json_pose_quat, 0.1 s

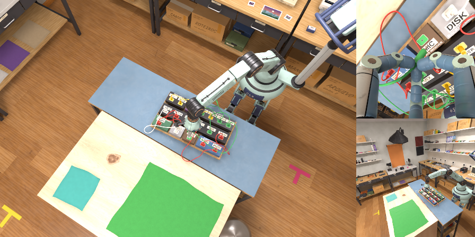R 592 -207 168, 14 6 -99, -95 -26 -15, 4, tips 0 -10 134, 10 6 129, -7 6 134. Base. Camera 1089 -24 1626, -34 -18 -92, -51 86 2
{"arm": {"position": [0.592, -0.207, 0.168], "rotation": [0.067, -0.794, 0.603, -0.040], "gripper": 0.004, "thumb": [0.000, -0.010, 0.134], "index": [0.010, 0.006, 0.129], "middle": [-0.007, 0.006, 0.134]}, "base": [0.000, 0.000, 0.000]}

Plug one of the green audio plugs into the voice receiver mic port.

{"arm": {"position": [0.592, -0.206, 0.158], "rotation": [0.125, -0.768, 0.628, 0.003], "gripper": 0.010, "thumb": [0.000, 0.010, 0.117], "index": [-0.009, -0.005, 0.114], "middle": [0.017, -0.009, 0.107]}}
